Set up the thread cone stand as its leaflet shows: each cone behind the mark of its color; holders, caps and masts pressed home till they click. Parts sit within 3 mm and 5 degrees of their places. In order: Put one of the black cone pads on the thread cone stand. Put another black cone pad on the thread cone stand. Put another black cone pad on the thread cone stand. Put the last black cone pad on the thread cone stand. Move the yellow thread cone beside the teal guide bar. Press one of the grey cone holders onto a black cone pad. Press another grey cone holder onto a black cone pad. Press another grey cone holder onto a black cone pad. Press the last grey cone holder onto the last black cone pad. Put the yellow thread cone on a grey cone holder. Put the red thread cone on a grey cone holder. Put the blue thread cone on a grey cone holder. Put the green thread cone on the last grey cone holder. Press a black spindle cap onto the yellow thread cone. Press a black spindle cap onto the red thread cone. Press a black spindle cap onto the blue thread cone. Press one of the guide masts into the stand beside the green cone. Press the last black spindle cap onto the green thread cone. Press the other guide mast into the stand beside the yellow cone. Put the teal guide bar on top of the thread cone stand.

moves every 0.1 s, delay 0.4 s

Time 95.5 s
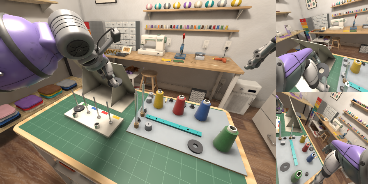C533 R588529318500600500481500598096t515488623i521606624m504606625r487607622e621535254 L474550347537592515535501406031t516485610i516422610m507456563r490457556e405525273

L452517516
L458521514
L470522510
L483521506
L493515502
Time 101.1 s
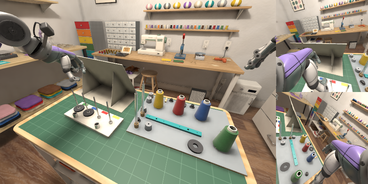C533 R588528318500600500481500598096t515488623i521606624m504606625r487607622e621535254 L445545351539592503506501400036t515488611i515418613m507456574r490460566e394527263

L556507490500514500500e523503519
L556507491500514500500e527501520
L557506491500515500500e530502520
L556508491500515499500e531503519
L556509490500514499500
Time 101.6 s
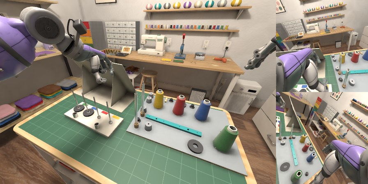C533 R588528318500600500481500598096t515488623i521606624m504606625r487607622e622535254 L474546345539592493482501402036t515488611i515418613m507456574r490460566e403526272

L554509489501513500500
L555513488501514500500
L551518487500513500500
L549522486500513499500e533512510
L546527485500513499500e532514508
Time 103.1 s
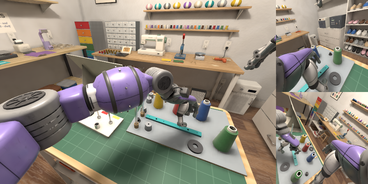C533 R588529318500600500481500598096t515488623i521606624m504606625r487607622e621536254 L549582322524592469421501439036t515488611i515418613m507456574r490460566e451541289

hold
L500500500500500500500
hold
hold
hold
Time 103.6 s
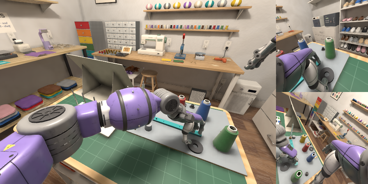C533 R588529318500600500481500598096t515488623i521606624m504606625r487607622e621535254 L554597316523592468417501444036t515488611i515418613m507456574r490460566e455550288

L502506496
L505513492
L506518492
L504518496
L501517498
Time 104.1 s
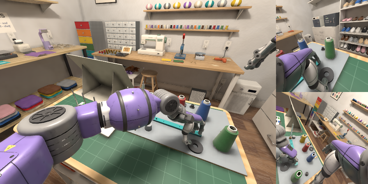C533 R588529318500600500481500598096t515488623i521606624m504606625r487607622e621535254 L554597316523592468417501444036t515488611i515418613m507456574r490460566e455549288

L500513499
L500506500
hold
Lt500494496i501506495
Lt501489495i502511495
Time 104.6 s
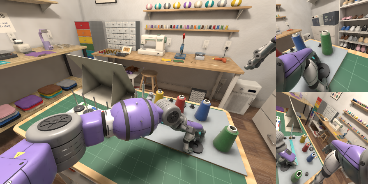C533 R588529318500600500481500598096t515488623i521606624m504606625r487607622e621535254 L556605314523592468417501444036t516488611i515418612m507456574r490460566e456554287

Lt499496500i500501501
Lt498499502i500503502m500500499r500500499
Lt498496502i500506501m500500497r500500497
Lt499494501i501508500
Lt499494499i501508498m500500497r500500497
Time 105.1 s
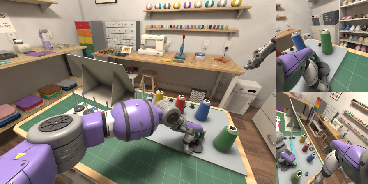C533 R588529318500600500481500598096t515488623i521606624m504606625r487607622e621535254 L556606314523592468417501444032t517485608i516419610m507456574r490460566e457555287

Lm500500497r500500497
Lm500500497
Lm500500497r500499497
hold
L499498501i500507499m500500497r500499497
L498489503
L496476505500497500500m500500497r500499498
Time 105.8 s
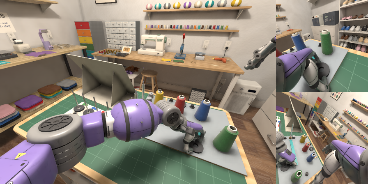C533 R588529318500600500481500598096t515488623i521606624m504606625r487607622e621535254 L556606314523592468417501444033t517486609i516420611m507456568r490459560e457555287

L493465507500493500500
L489458509500490500500
L486452511500487500500
L481450513500485500500e480466503
L477452513500484500500e479464501
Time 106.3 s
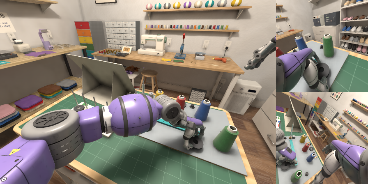C533 R588529318500600500481500598096t515488623i521606624m504606625r487607622e621535254 L555599315523592469419501442033t516486610i515420611m507456564r490458557e455552288

L472454514500482500500e475466498
L469458514499481500500e475471496
L466462514499481500500e475473494
L463467514500482500500e473477492
L461473514500482500500e472480490
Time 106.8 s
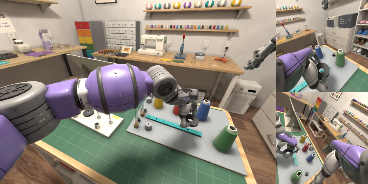C533 R588529318500600500481500598096t515488623i521606624m504606625r487607622e621536254 L546574322531592476437501423033t516486610i515420611m507456563r490457557e445536289

L459478514500482500500e474481489
L458481513500481501500e476485489
L456484512500481501500e476487488
L455487512500481500500
L455490512500482500500
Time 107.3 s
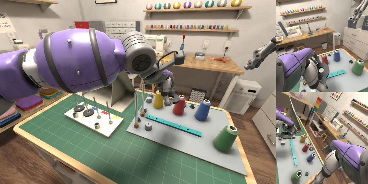C533 R588529318500600500481500598096t515488623i521606624m504606625r487607622e621536254 L526556330538592488467502406033t516486610i515420611m507456563r490457557e431522286

L455491512499481500500
L454491513499481501500
L454492513500481501500e483491487
L453492513500481501500
L451494513500481500500
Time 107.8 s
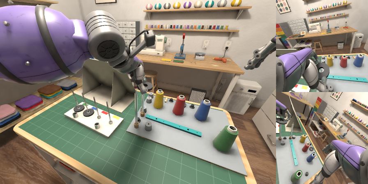C533 R588529318500600500481500598096t515488623i521606624m504606625r487607622e621536254 L500548338540592503505501400033t516486610i515420611m507456563r490457557e415516278

L449496514500481500500
L449502514500482501500e485500488
L450508514500483501500e486503489
L455516512500484500500e488507492
L462524510500486500500
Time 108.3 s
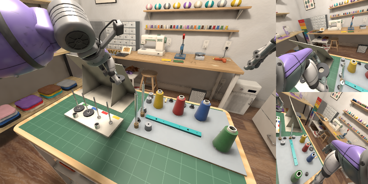C533 R588529318500600500481500598096t515488623i521606624m504606625r487607622e621536255 L477545345537592515536501407033t516486610i515420611m507456563r490457557e407514272

L471531508500488501500
L482537505500489501500
L490535503500492500500
L496527501500496500500e499510502
L498518500e500505501
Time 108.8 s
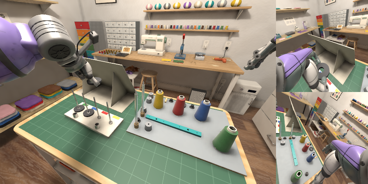C533 R588529318500600500481500598096t515488623i521606624m504606625r487607622e621536255 L452555352530592525563501422033t516486610i515420611m507456563r490457557e400519267

L500509500
hold
L500500500500499500500t501493499m500499499r500499499
hold
L500500500500500500500
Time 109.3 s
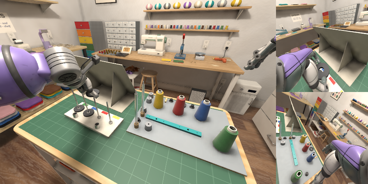C533 R588529318500600500481500598096t515488623i521606624m504606625r487607622e621536254 L449567353528592528569501427033t516486610i515420611m507456563r490457557e399524268

hold
hold
L500506500
L500512500
L500516499
L500518500
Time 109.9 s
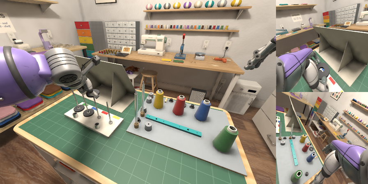C533 R588529318500600500481500598096t515488623i521606624m504606625r487607622e621536254 L449567353527592528569501428033t516486610i515420611m507455562r490456556e399524268

L500525500
L500532500e500512501
Re501499497 L500539500
L500543500
L500542499
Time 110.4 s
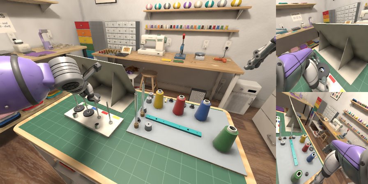C533 R588529318500600500481500598096t515488623i521606624m504606625r487607622e621536254 L449574353527592528569501428033t516486610i515420611m507455562r490456556e399527268

L500535500
L500526500e503511502
L500517500
L500511500
L500508500
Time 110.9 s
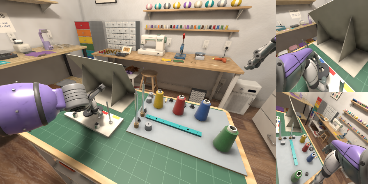C533 R588529318500600500481500598096t515488623i521606624m504606625r487607622e622535254 L449595352527592527569501428033t516486610i515420611m507455562r490456556e400539269

L500506500
L500506500
L500504500
hold
hold
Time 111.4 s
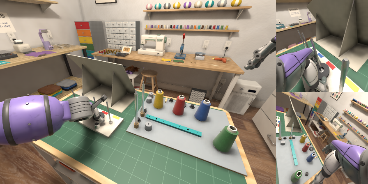C533 R588529318500600500481500598096t515488623i521606624m504606625r487607622e622535254 L449603353527592528569501428033t516486610i515421611m507455562r490456556e401541270

L500500500t500497500i500503500
L500498500t500500501i500501500
L500497500t500501502i500499502
L500496500t500501502i500499503
Lt499501503i500498504
Lt500502503i500498504
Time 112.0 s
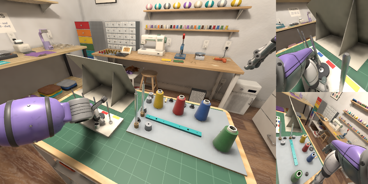C533 R588529318500600500481500598096t515488623i521606624m504606625r487607622e622535254 L449603352527592528569501428034t516487610i515420611m507455562r490456556e401542270

Lt499503503i500498502m500501505r500502504
Lm500501506r500503506
L500498500t499501501m500500506r500502506
L498487497t499501501m500500504
L496474491e491484493
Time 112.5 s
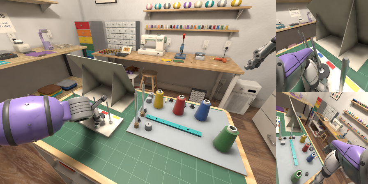C533 R588529318500600500481500598096t515488623i521606624m504606625r487607622e622535254 L449602352527592528569501428038t516489614i515417616m507455563r490457556e400541270

L491464482499502501500m500501503r500500502e483478485
L487463473497505502500m500500503r500501503e480477479
L484463467496507503500e476479472
L483466463496508504500m500500502e476480468
L481469460496510505500r500500501e476482464
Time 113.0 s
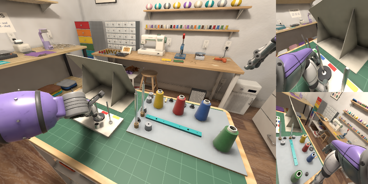C533 R588529318500600500481500598096t515488623i521606624m504606625r487607622e622535254 L448595350527592528569501428039t515491616i515416616m507456571r490459562e399538268

L481470460495510506500i500499500
L479471460495511506500
L476470461495511507500
L474472464495511507500
L471471465495512507500
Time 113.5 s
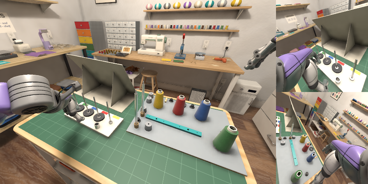C533 R588529318500600500481500598096t515488623i521606624m504606625r487607622e622535254 L438576329523596517557501418039t515491616i515416616m507457574r490460566e384526249

L470471467495512507500
L468471467496511507500
L467471469497510507500
L466472470497510506500
L464471471497509506500
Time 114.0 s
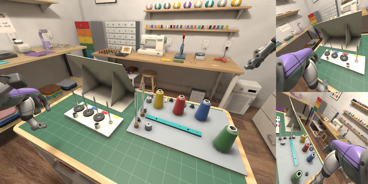C533 R588529318500600500481500598096t515488623i521606624m504606625r487607622e622535254 L425562311514599507540501409040t515491616i515416616m507457574r490460566e377524231

L464472472498508505500
L463472473498506504500
L462472474499503503500
L462472475
L464474476
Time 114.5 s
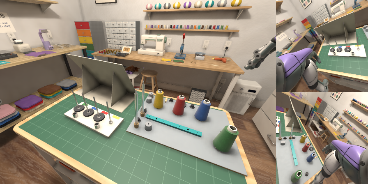C533 R588529318500600500481500598096t515488623i521606624m504606625r487607622e622535254 L407546294503600501524501403040t515491616i515416616m507457574r490460566e374526212

L469478479499500500500
L475482484
L486490492
hold
L500500500
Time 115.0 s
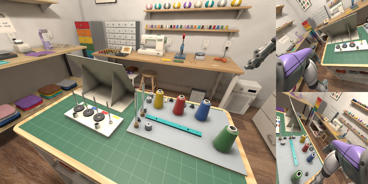C533 R588529318500600500481500598096t515488623i521606624m504606625r487607622e622535254 L386531280501600501519500402040t515491616i515416616m507457574r490460566e375530200

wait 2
Ri499500500m500493500r500499500
Ri497500500m500467494r500480501
Ri495500500m501445473r501448487
Rm502451457r502438457
Ri497500500m502474462r502460448
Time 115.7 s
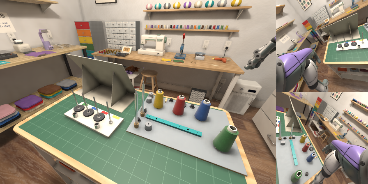C533 R588529318500600500481500598096t515488623i521606624m504606625r487607622e622535254 L382529278500600500519500402040t515491616i515416616m507457574r490460566e375530200

Rr502488463
Rm500498493r501499488
Rm500500495r500500495
R500502502t500502501i500493502m500500496
R498509511t500508501i500488501
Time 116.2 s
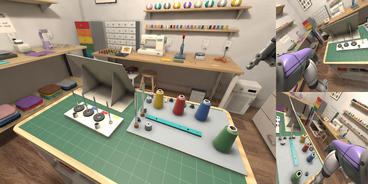C533 R588529318500600500481500598072t515488623i515605624m506544581r490540575e622535254 L382529278500600500519500402040t515491616i515416616m507457574r490460566e375530200

R495517522t500512501i500485498
R493524531t500513501i500489494e504464479
R492528536i500492491e500448480
R490530540i500495493
R489532542t500501497i500497493
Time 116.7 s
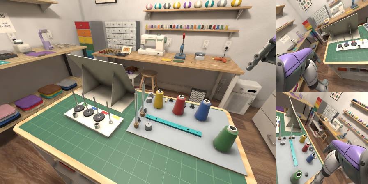C533 R587530320500600500481500598066t515490624i515598626m506544575r490540567e622535254 L382529278500600500519500402040t515491616i515416616m507457574r490460566e375530200

R490533544t500505493
R490533543501500502500t500505492
R490532542501498505500t500504493
R491533541500496508500t500504494i500499500
R492535541499495510500t499504501i500495500m500500499r500501499
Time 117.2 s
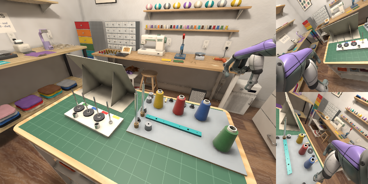C533 R583547341501600499481501598043t516504624i515582614m506543575r490540566e617509253 L382529278500600500519500402040t515491616i515416616m507457574r490460566e375530200

R491535540499494511500t499499499i500500501
R490537538499493513500t500500496i500501500
R489539537498493513500t500500496
R489541534497494512500m500500501
R487543529497494512500r500499501
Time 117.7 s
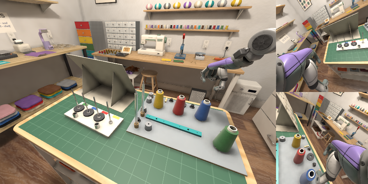C533 R577564362489599496475501597035t515512616i515579612m506544574r490540566e608509272 L382529278500600500519500402040t515491616i515416616m507457574r490460566e375530200

R486542521498495511500e472546530 L499500500
R487538514499496508500e475542521
R490530506499498505500e483529512
R492522501e493517504
R495511500
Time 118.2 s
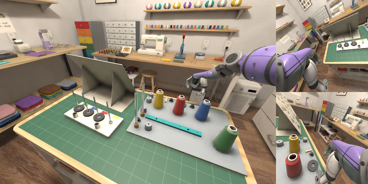C533 R572583378471595488464500593036t515512612i515581612m506543574r490540566e596524290 L382529278500600500519500402040t515491616i515416616m507457574r490460566e375530200

R498504500
hold
hold
hold
R496506497
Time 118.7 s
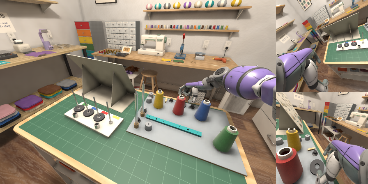C533 R566597382464592486461499592036t515512612i515581612m506543575r490540566e589538296 L382529278500600500519500402040t515491616i515416616m507457574r490460566e375530200

R492513495
R492518496
R495519497
R497517498
R499512500
R500507500
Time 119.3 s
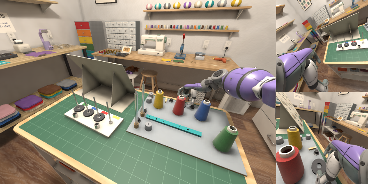C533 R564600380464592486461499592036t515512612i515581612m506543575r490540566e590539295 L382529278500600500519500402040t515491616i515416616m507457574r490460566e375530200

Rt500503496i501497496
Rt500508495i501492495
Rt500509498i500497500
Rt499501503m500500499r500501499
Rt499503502i500495501m500500497r500500497
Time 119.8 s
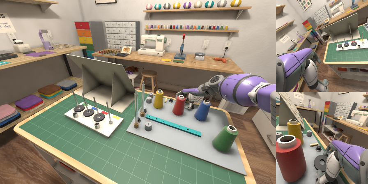C533 R563606380464592486461499592035t516512611i515581612m506543575r490540566e589541296 L382529278500600500519500402040t515491616i515416616m507457574r490460566e375530200

Rt499505501i501493499
Rm500500497r500500497
Rt499506499i501493498m500500497r500500497
Rm500500497r500500497
hold
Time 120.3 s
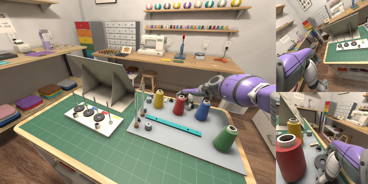C533 R563606380464592486461499592032t516515610i515580611m506544573r490540565e589542296 L382529278500600500519500402040t515491616i515416616m507457574r490460566e375530200

Rt499506500m500500497r500501497
R500501500
R500490500m500500497r500501497
R500475500
R500460500m500500497r500501498
R500453499
R501450500
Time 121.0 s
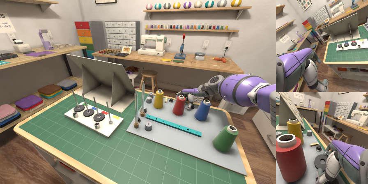C533 R563606380464592485461499592032t516515609i516579610m506544567r490541558e589541295 L382529278500600500519500402040t515491616i515416616m507457574r490460566e375530200

R500449500t501506499m500501499r500501499
R500450500
R500452500
R500460500
R500468500
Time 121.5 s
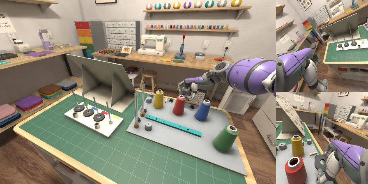C533 R563584380464592486461499592032t515515610i516579610m506544563r490542556e593528293 L382529278500600500519500402040t515491616i515416616m507457574r490460566e375530200

R500482500
R500494500
hold
hold
hold
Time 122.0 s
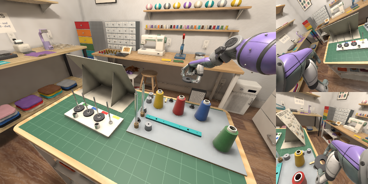C533 R563562380464592486461499592032t516515610i516579610m506545563r490543555e592520292 L382529278500600500519500402040t515491616i515416616m507457574r490460566e375530200

R501498499
R503496498
R506493497500501500500
R508490495500502500500e506492494
R510488494500502500500e507491491
R513486492500502500500e508490491
